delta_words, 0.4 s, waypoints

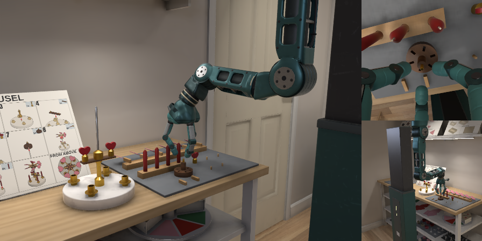R 10 277 957, 0 100 0, 100 0 -5, 34, tips 0 -25 152, 22 13 152, -22 13 152. Base. Camera 1162, 0 18 98, 100 0 0

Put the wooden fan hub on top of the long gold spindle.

R left 1 down 44 away 1 close 1t500500500i500500500m500500500 B500500500
